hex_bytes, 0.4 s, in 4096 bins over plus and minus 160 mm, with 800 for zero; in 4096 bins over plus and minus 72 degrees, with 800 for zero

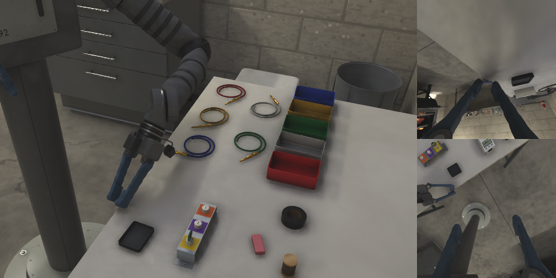R -413 416 660, 0 100 0, -65 0 -76, 124. L -192 720 730, -41 68 -61, 64 -26 -72, 24. Camera 744, 2 59 81, 100 -3 0

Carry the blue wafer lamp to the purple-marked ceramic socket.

8008008008008008000007F9A8C6907F38067ECD14
